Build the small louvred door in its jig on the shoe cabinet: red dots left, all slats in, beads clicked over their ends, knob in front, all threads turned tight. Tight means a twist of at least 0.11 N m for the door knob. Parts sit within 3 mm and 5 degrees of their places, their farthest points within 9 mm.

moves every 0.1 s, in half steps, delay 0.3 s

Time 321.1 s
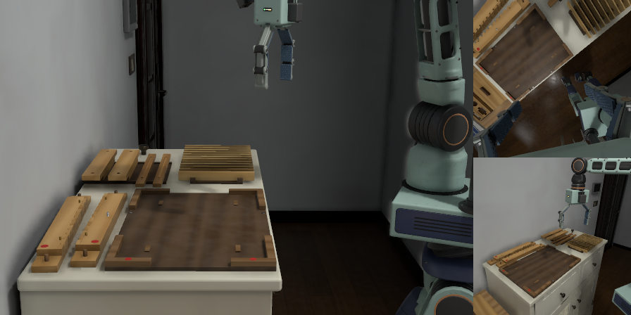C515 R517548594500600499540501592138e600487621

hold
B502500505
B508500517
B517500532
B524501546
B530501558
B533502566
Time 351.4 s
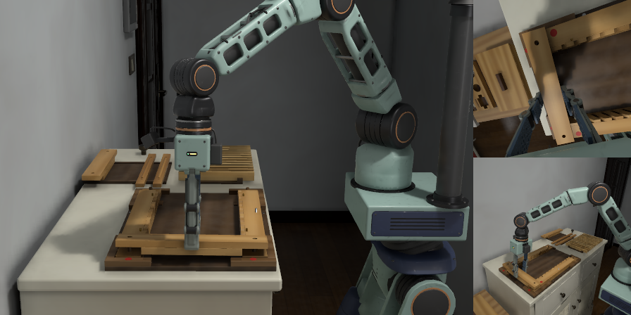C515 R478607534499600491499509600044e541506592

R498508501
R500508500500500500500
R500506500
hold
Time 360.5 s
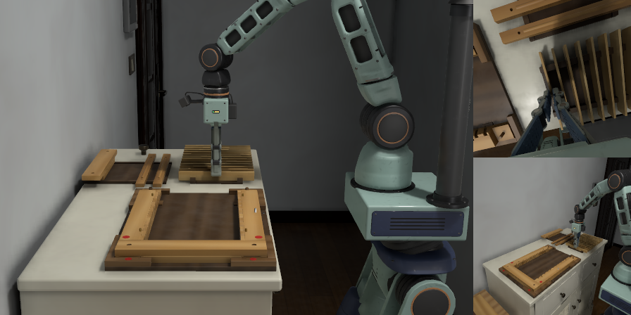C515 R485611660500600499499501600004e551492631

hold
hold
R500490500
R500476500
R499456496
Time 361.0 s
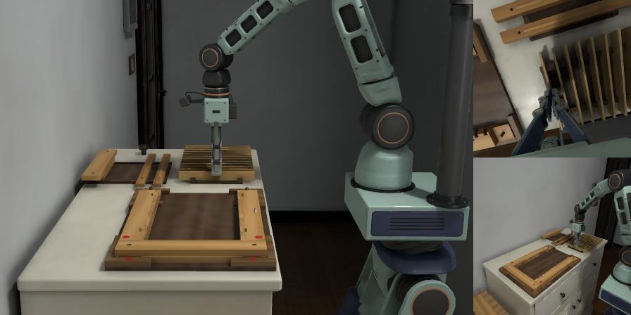C515 R485611660500600499499501600004e551492631

R500442487498500501500
R496446464493500501500
R494460440487500500500
R491480417483500498500
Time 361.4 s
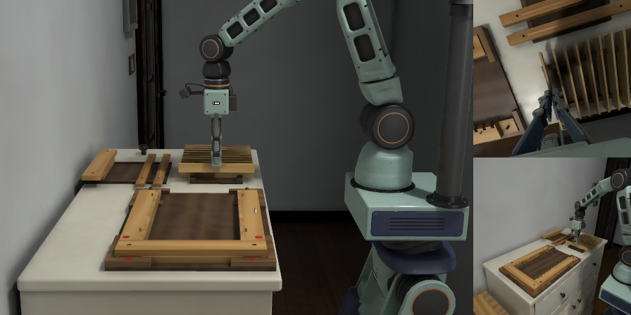C515 R485602659499600499499501600004e557490631

R491496401480500498500
R491502396479500499500
R491502393477500501500
R491500393477500501500
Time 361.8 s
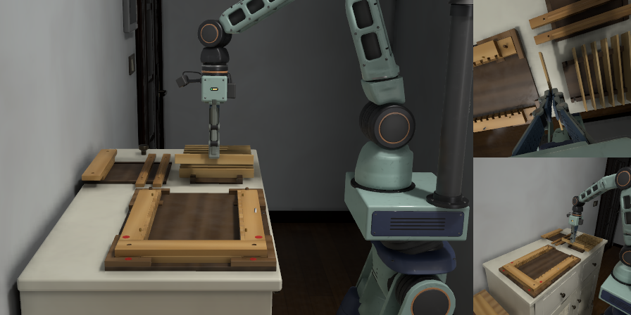C515 R484597642499599487499513599004e560489629

R491500396479500499500
R491500396479500499500
R490500394477500501500
R491502396477500501500
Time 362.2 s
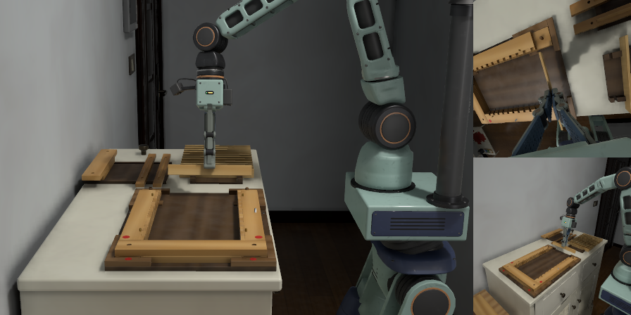C515 R482597618500596472499528596004e559490627

R491502396477502501500
R490500394477502501500
R490500394477500501500
R490502394477500501500
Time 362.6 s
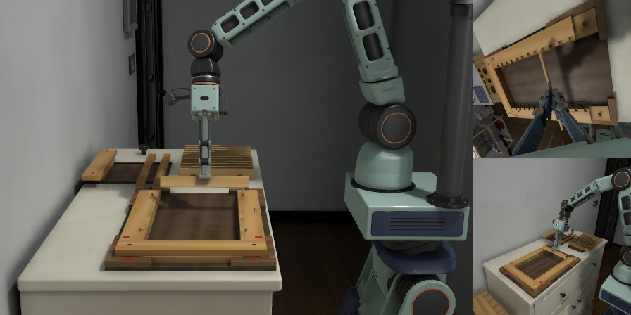C515 R480597595500590457500543590004e556491625

R489502397479500499500
R492506403482500500500
R493514410483500501500e475514476
R494522430488502502500
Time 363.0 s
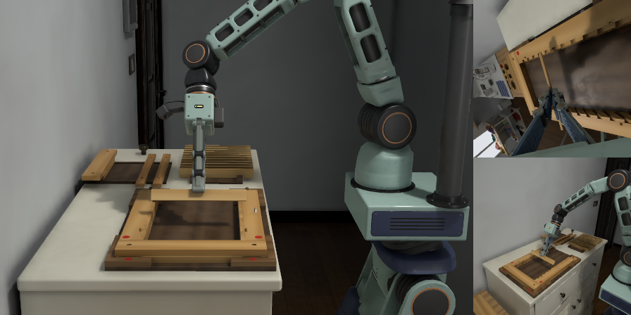C515 R478597571501582443500557582004e550493622

R498526447493500501500
R498522470
R500514484
R501508494
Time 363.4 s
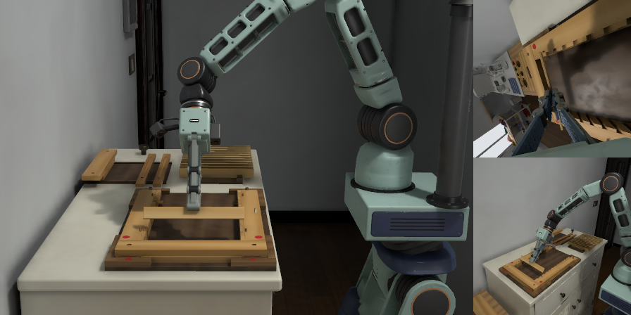C515 R477602555501577436500564577004e545496617

hold
hold
hold
R499504498500502503500
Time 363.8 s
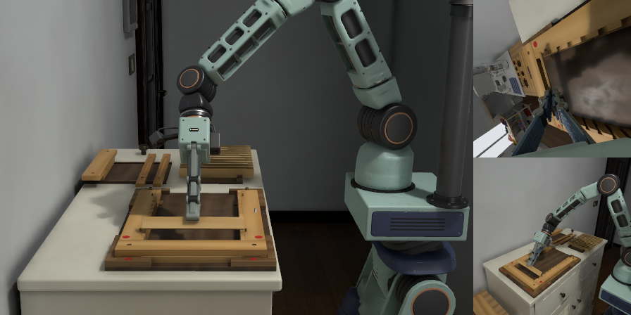C515 R477604553500576435499565576004e543497616

R500508497498504504500
R502512493
R504514489500500500500
R500520482502498499500
R498524478500496497500
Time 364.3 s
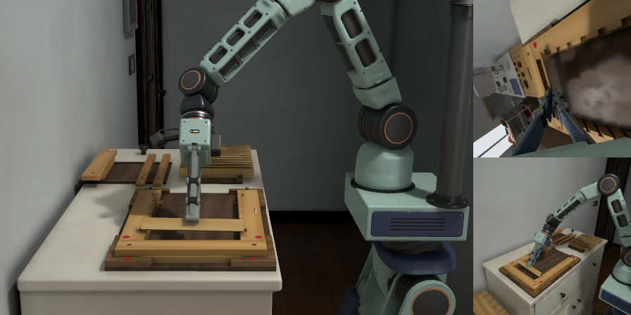C515 R477605552498576435500565576004e543497616

R499522480
R500516484
R501508492
hold
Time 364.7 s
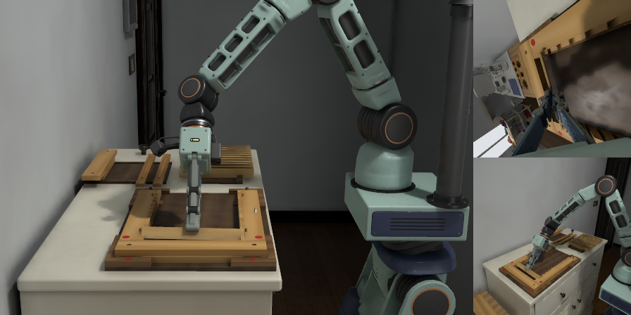C515 R477609548500576435499565576004e539499614

hold
R500500500500500500510
R500500500500500500507
hold
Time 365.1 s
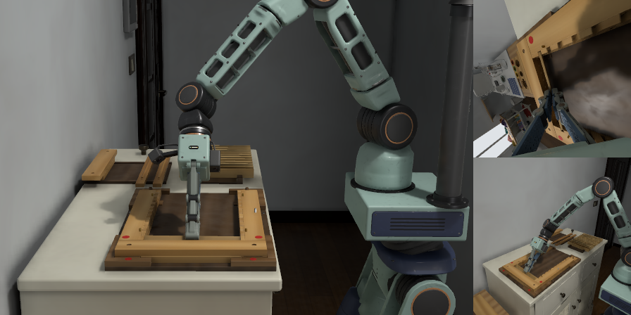C515 R477611547501576435499565576004e539500614

hold
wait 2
R499494506
R500484513
R508468522
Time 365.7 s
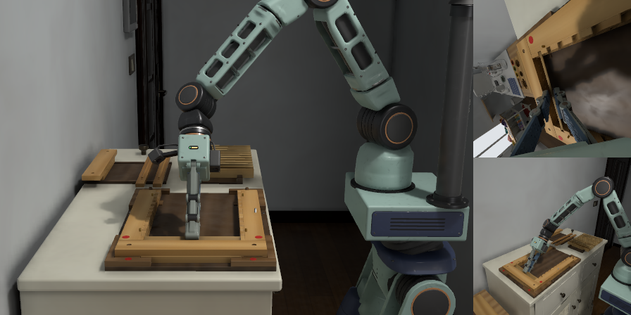C515 R477611547501576435499565576013e539500614

R517454527
R526442525
R535440520
R533446517
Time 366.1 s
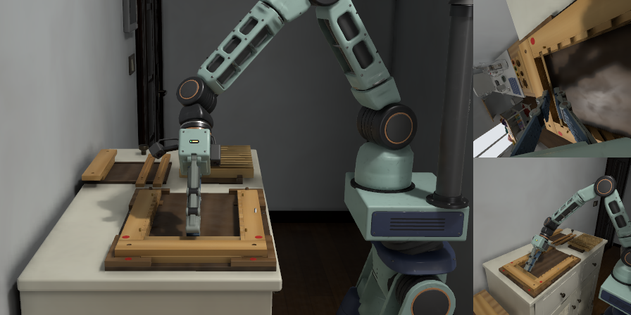C515 R478606550500576435499565576013e544496616

R527458514
R516472510
R509486505
R504494502
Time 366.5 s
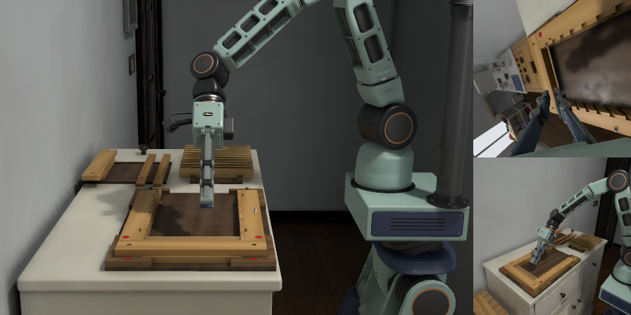C515 R485593555500576435499565576013e556491620

hold
hold
hold
B500498500
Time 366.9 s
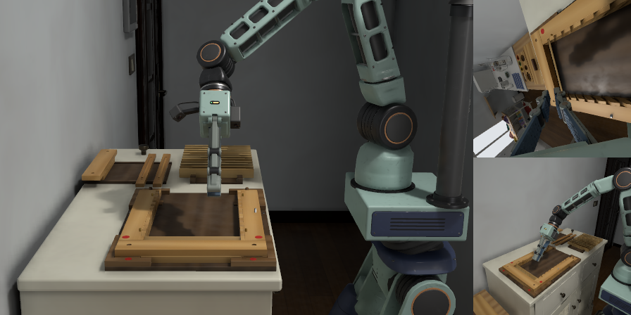C515 R487591556500576435499565576013e558490621

B500493500
B501486500
B502479500
B502474500
B502470500
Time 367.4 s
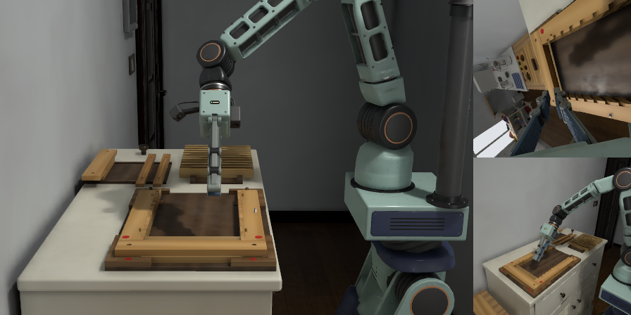C515 R487591558501576435499565576013e557490624

B502468500
B502468500
B502469500
B502472500
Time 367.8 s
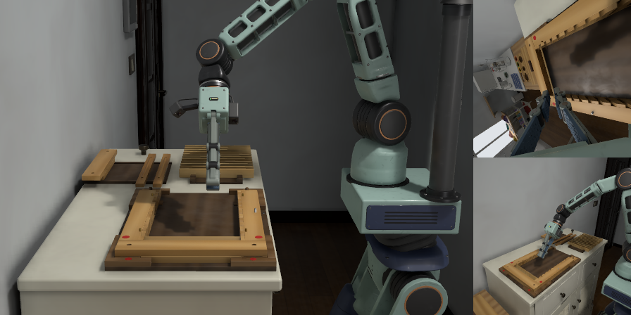C515 R486591570501576435499565576013e556490637

B502477500
B501484500
B500491500
hold
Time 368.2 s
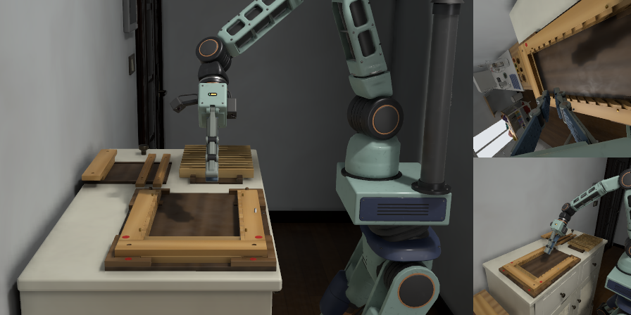C515 R485590583501576435499565576013e555490649

hold
R499500498
hold
hold
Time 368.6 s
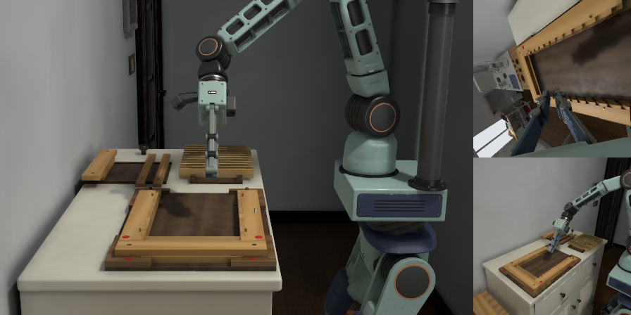C515 R485591587501576435499565576013e555490651

hold
R501502510503500500500
R501502523506500501500
R500504544510500499500
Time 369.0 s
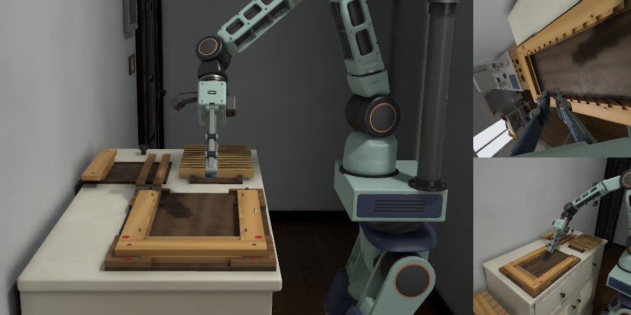C515 R485590586501576435499565576013e555490651

R501508564516500500500
R501510582521500501500
R501510595526500499500
R502512600526500499500
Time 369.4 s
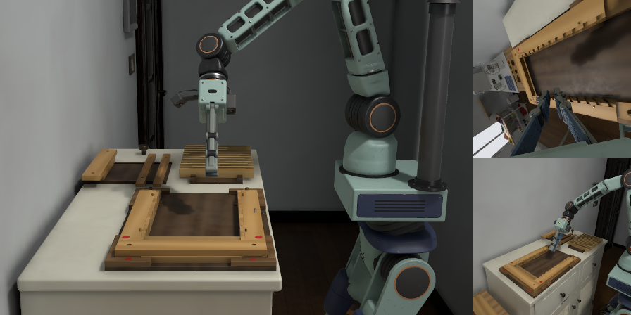C515 R485592595500581441499559581013e558490653

R501514604526500499500
R501512601528500500500
R499512602528500500500
R501512601528500500500
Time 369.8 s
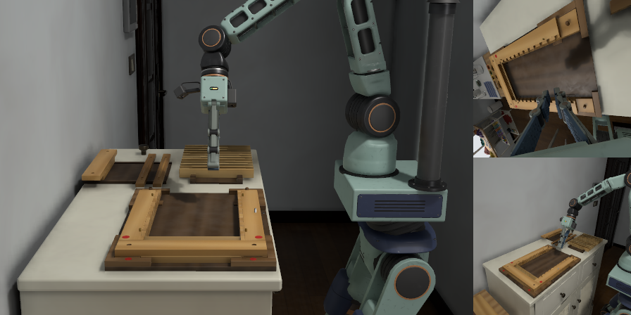C515 R485594617500590456499544590013e561489655

R502512602526500499500
R502512602526498499500
R501512601528500500500
R501512595527500501500
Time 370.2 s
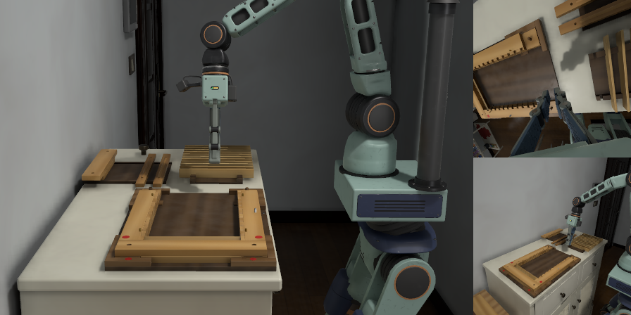C515 R485597639499597475499525597013e563488657

R502514584523500499500
R500522565518500500500
R499526545513500500500
R502524524507500499500
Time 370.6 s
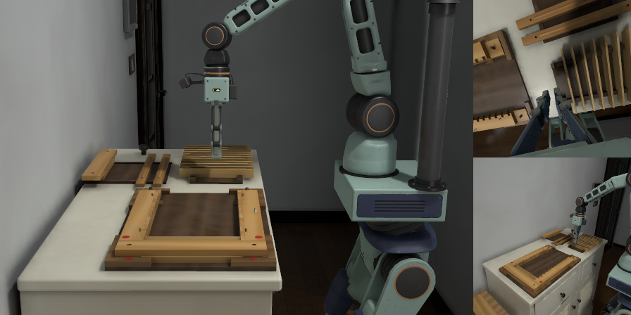C515 R486600660500600493499507600013e562488658

R501518510
R500510503
R500502500501500502500
hold
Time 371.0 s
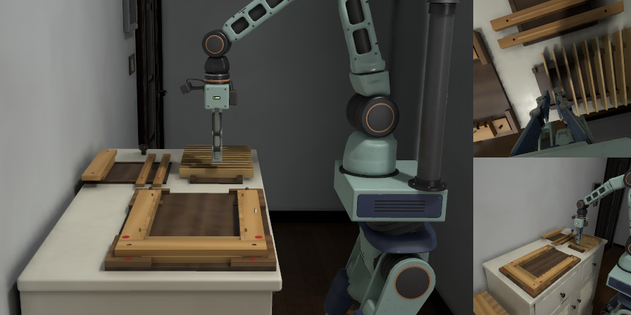C515 R486605667500600499499501600013e559489658

hold
hold
hold
R499508498
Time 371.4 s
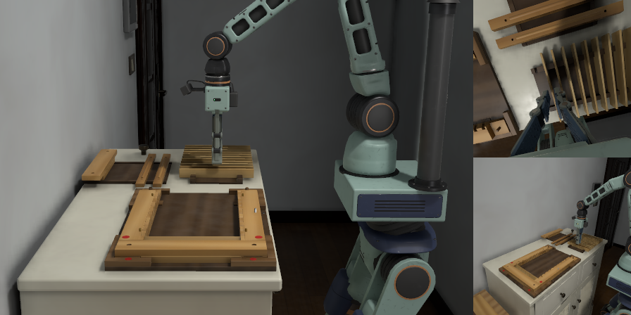C515 R486605667499600500499500600013e560489658

R499516498
R499522498
R500526500
R500522500500498500500
R499514498
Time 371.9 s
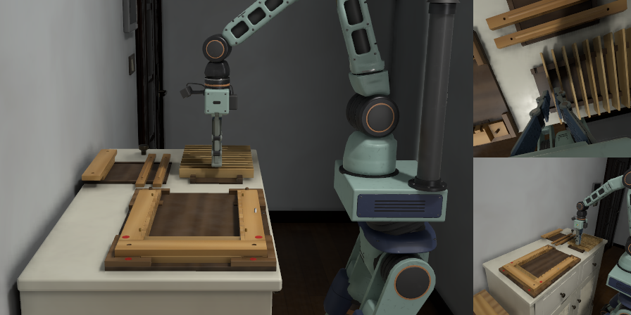C515 R485608667499600500499500600013e558489658

hold
hold
R500500500500500500487
hold
